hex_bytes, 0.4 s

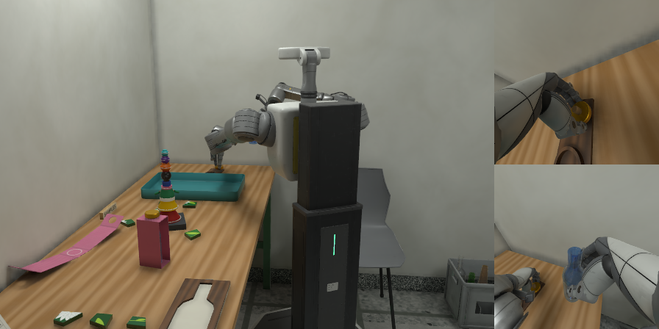R 35 449 2496, -53 85 5, 9 0 100, 36, tips 14 23 134, 25 75 135, 6 76 135, -11 47 60. L -165 677 2537, 0 100 0, 27 0 -96, 39, tips 14 -21 134, 26 -77 136, 7 -76 135, -11 -45 61. Base. Camera 1494, 0 26 97, 100 1 0

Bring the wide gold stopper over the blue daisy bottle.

8047FC800800800800CAC7F38008008008008008008008008008008006D5799455AC986087CC4D7F383581D7F97DF80D7F87E280F8007E37F1800800800
